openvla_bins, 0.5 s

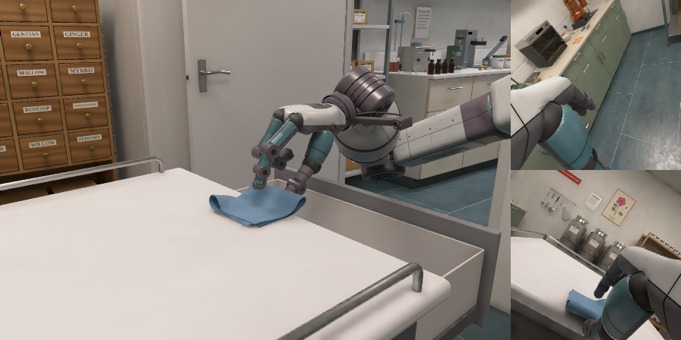R 30 24 646, -45 88 -11, -64 -41 -65, 24, tips 22 27 153, 22 89 155, 8 54 92. L 582 -103 259, 1 96 29, 20 -28 94, 119, tips 22 14 152, 30 -130 154, 6 -130 154. Camera 1156, -1 -96 -29

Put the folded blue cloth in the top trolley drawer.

131 130 132 128 128 128 28 128 133 128 128 123 128 128 128 128 128 128 128 128 128 128 255 128 128 128 128 128 128 128 128 128
